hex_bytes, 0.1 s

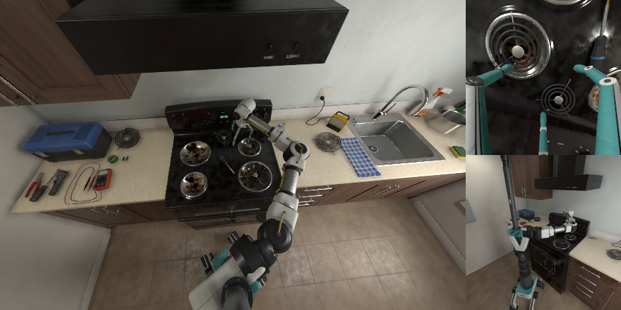R 38 859 729, -14 99 7, -99 -13 -5, 149, tips 0 -81 199, 69 41 200, -70 40 200. Base. Head -36 56. Camera 957, 0 83 55, 100 0 0

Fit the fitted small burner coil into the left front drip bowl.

77F8BB80A7B67A860426A800800800800800800800800800800800800800800
